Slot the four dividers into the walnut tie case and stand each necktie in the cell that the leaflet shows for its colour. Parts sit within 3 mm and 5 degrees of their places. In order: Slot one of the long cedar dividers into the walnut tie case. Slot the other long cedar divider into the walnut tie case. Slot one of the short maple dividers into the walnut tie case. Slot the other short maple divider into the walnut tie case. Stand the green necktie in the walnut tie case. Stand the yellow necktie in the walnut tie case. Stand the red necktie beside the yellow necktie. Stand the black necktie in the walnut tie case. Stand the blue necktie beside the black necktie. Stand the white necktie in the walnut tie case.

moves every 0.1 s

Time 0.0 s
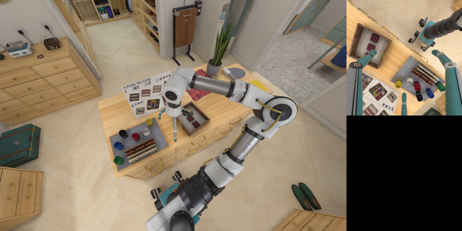C558 R501651332500600500417500444175t500404700i583548700m417548700e587583311

R500499498
hold
R501498499
R504498501501500501500
R507497504501501502500
R511497507501501503500e516509496
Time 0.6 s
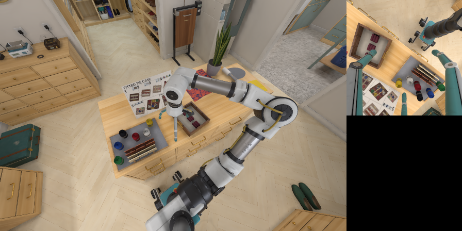C558 R501651333499600500417499444175t500404700i583548700m417548700e589584311

R515497509501502503500e520510494
R519497511501502504500e524512492
R522496512501502505500e528516492
R525497514501502506500e531520492
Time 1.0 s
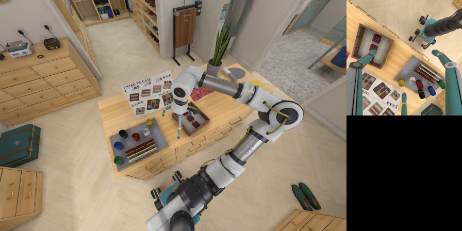C558 R506650336495600501416496446175t500404700i583548700m417548700e595587309

R527499515501502507500e534525491
R529501516501501508500e535529491
R530503516501500508500e536532491
R530505516501500509500e537537492
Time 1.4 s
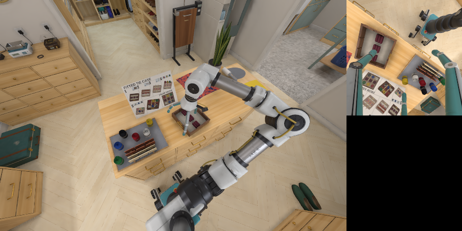C558 R514650342486599502416489447175t500404700i583548700m417548700e605594305

R529508515501499509500e536541494
R527512514501498510500e535546496
R524516513501496510500e532550499
R519519512500494511500e529554502
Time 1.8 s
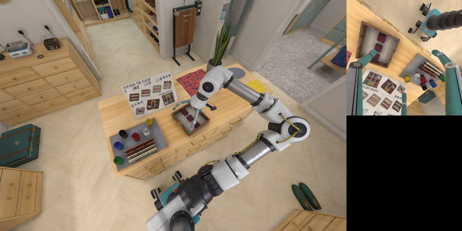C558 R522653347475597502419481445175t500404700i583548700m417548700e615607304

R514522512500492511500e524556506
R507524511500490511500
R499526509501489511500
R491527507501487510500e507560520
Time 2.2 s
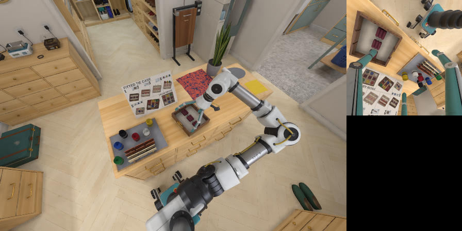C558 R525661350463593499427471438175t500404700i583548700m417548700e621624306

R483527505502484510500e500558524
R475527504503482509500e493556529
R467525502504480508500e487550532
R460522499505478507500
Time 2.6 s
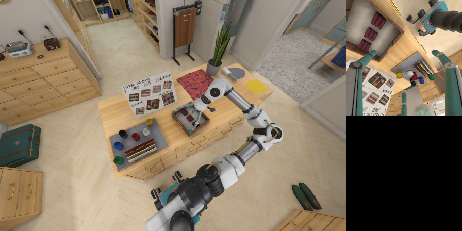C558 R518669352454589494442465426175t500404700i583548700m417548700e620642314

R455519497506477506500e476535536
R451516494507476505500e471528537
R449513492508475504500e466519537
R447511489508474502500e463511537
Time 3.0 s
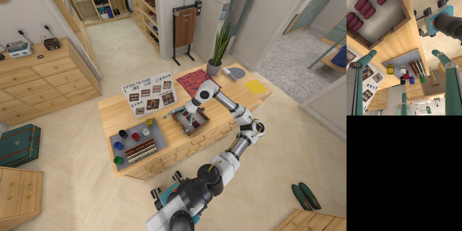C558 R504675351451587488465468412175t500404700i583548700m417548700e611653327

R448509488508474500500e458506538
R450507487507474498500e455499537
R453505486507474496500e453492535
R456504486508474494500e452484532
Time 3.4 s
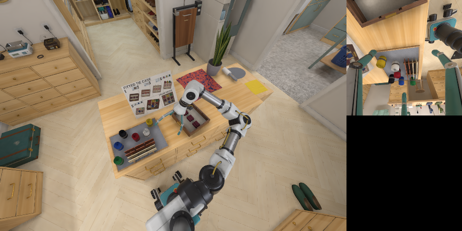C558 R490678346457588481491475404175t500404700i583548700m417548700e597654339

R459502486509475493500e451480529
R463501486510476492500e452476525
R467500488510478491500e456471520
R472499489511480490500e457468516
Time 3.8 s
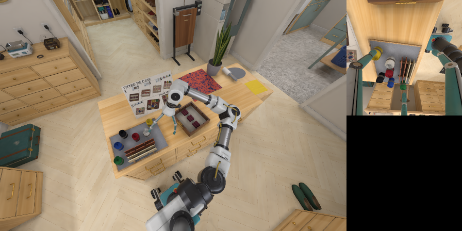C558 R480679343468592480512483402175t500404700i583548700m417548700e581647347

R476498491511482489500e460465512
R480498493511483489500e465465508
R483497495511485490500e467466506
R487496497510487490500e472468502
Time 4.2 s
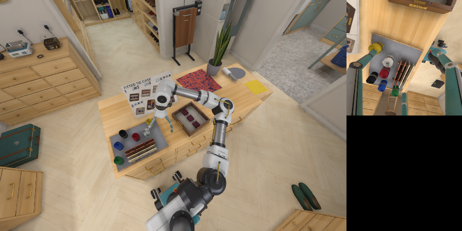C558 R473680341484598486532492406175t500404700i583548700m417548700e569636351

R490495499510489491500e475471500
R492495500509490491500e478473499
R494495500508492492500e482476498
R495495500507493493500e486481498
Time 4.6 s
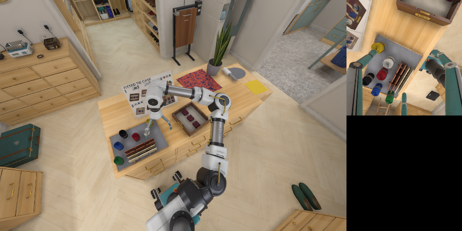C558 R471679342494600494542497409175t500404700i583548700m417548700e561626351

R497496500506495495500e490486498
R498497500504496496500e494489498
hold
hold
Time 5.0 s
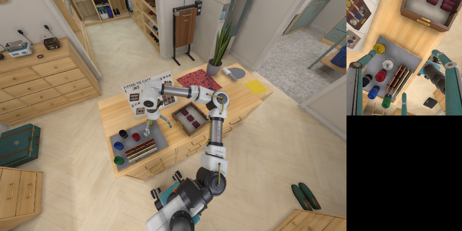C558 R471678343500600499546499411175t500404700i583548700m417548700e558622350

hold
R500498499501500500500
hold
hold
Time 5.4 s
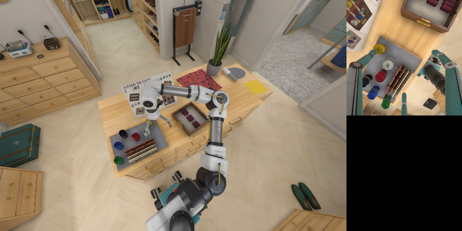C558 R471678343500600500546500411175t500404700i583548700m417548700e558622350

hold
hold
hold
R499499498
R499498497
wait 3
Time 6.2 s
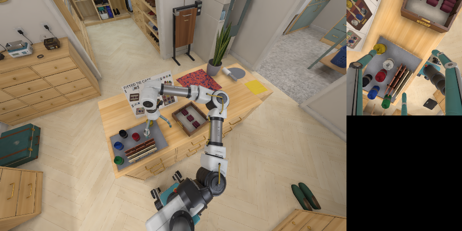C558 R471678343500600500546500411175t500404700i583548700m417548700e557621350

hold
R495498495t500505500i496498500m504498500
R489498492t500510500i491495500m509495500
R480498486t500512500i490494500m510494500
R472498481t500511500i491495500m509495500
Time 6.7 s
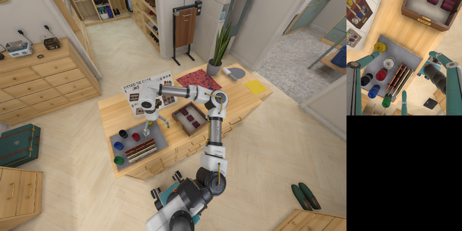C558 R468678341500600500546500411158t500414700i574543700m426543700e555621350

R463498475t500511500i491495500m509495500
R457498471t500511500i491495500m509495500
R455500469t500511500i491495500m509495500
R456502470500500500500t500511500i491494500m509494500e455492496
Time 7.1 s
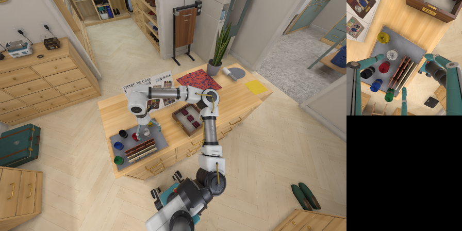C558 R457677334500600500546500411130t500429700i562536700m438536700e542619350

R461505474t500511500i490494500m510494500
R466509477t500511500i490494500m510494500
R470515480t500511500i490495500m510495500
R473522482t500511500i490494500m510494500
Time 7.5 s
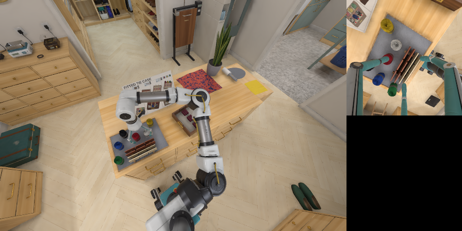C558 R446680327500600500546500411100t500445700i550529700m450529700e531617349

R477529484t500512500i490494500m510494500
R480535486t500512500i490494500m510494500
R485539489t500512500i490494500m510494500
R489541492t500512500i489494500m511494500
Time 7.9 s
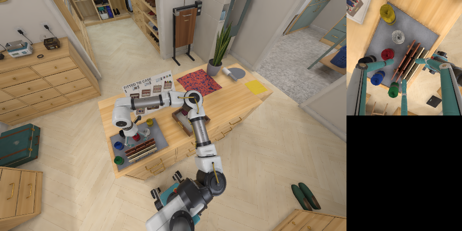C558 R439690323500600500546500411069t500461700i537521700m463521700e523621349

R493539494t500512500i489494500m511494500
R496535496t500513500i489494500m511494500
R498529497t500513500i489494500m511494500
R500524498t500511500i489494500m511494500
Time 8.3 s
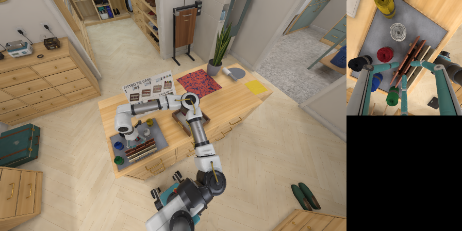C558 R437701321500600500546500411036t500478700i522513700m478513700e521626350

R500519498i495497500m505497500
R500516498i495497500m505497500
R500513498t500504498i495497498m505497498
R500510499t500509497i489493496m511493496
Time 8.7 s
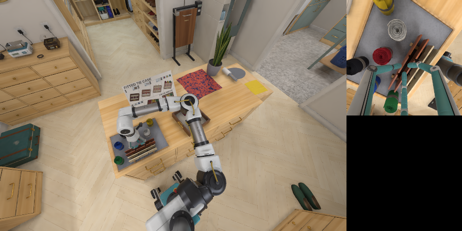C558 R437707321500600500546500411019t500485699i514508699m486508699e521629351

R500506499t500499500i499499500m501499500
R500504499
hold
hold
